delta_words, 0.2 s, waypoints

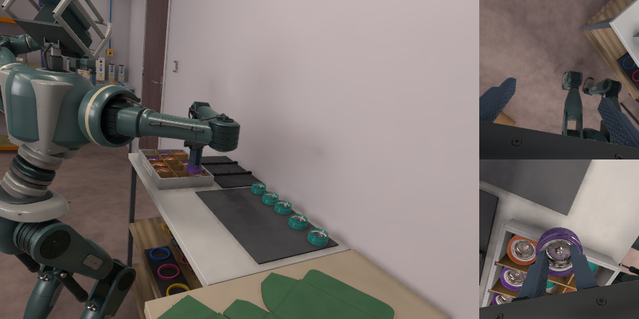R -115 393 1124, 0 100 -1, -42 -1 -91, 29. L -670 198 1382, 0 100 0, 90 0 -43, 110. Base. Camera 499, 4 30 95, 99 -15 0

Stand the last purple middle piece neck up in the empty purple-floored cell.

R left 31 down 4 away 27 tipaway 0 open 5 L right 0 tipaway 0 B500500500
